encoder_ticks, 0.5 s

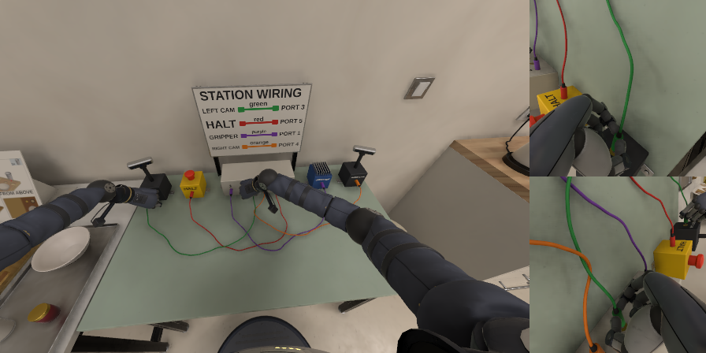R joints 52 13 -68 70 45 -50 -59, 642 4 40, 61 -20 -76, -6 95 -30, 3, tips 18 33 107, 18 58 108, 7 45 63, -10 43 56, -22 42 51. L joints 60 57 -82 63 105 -39 -125, 635 449 41, 65 30 -70, 10 88 46, 3, tips 19 -33 107, 18 -58 108, 6 -45 63, -10 -43 55, -22 -42 51. Torso joints 749. Base. Camera 130 -6 663, 70 -6 -71, -8 -100 0
2642,2195,1277,2839,2565,1478,1378,3,18,33,107,18,58,108,7,45,63,-10,43,56,-22,42,51,2732,2692,1118,2763,3246,1601,629,3,19,-33,107,18,-58,108,6,-45,63,-10,-43,55,-22,-42,51,749,0,0,2048

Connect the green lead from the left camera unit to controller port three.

2644,2191,1278,2828,2570,1485,1367,0,19,44,101,21,47,102,7,45,63,-10,42,56,-21,41,52,2734,2683,1121,2749,3247,1598,624,0,19,-45,101,21,-46,102,6,-45,63,-10,-43,56,-21,-41,51,749,0,0,2048
